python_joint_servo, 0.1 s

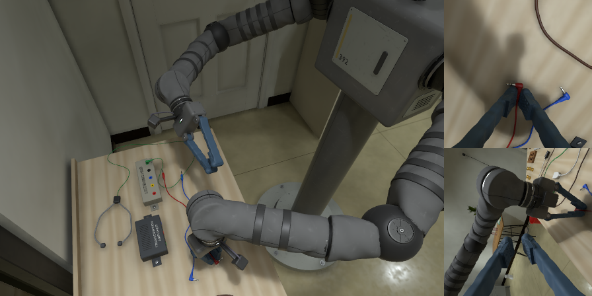R joints 59 33 -63 88 -68 58 -17, 562 49 226, -3 97 -26, 42 -22 -88, 14. L joints 68 25 -76 67 -142 104 107, 633 179 12, 0 0 -100, 99 16 0, 4. Camera 723 413 784, -28 -56 -78, -89 45 0
right.servo_j([1.031, 0.572, -1.100, 1.533, -1.189, 1.009, -0.290])
right.gripper.move(0.014)
left.servo_j([1.189, 0.443, -1.329, 1.178, -2.486, 1.818, 1.866])
left.gripper.move(0.004)

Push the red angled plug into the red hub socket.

right.servo_j([1.033, 0.566, -1.102, 1.529, -1.191, 1.007, -0.288])
left.servo_j([1.197, 0.448, -1.331, 1.188, -2.483, 1.828, 1.862])
left.gripper.move(0.003)
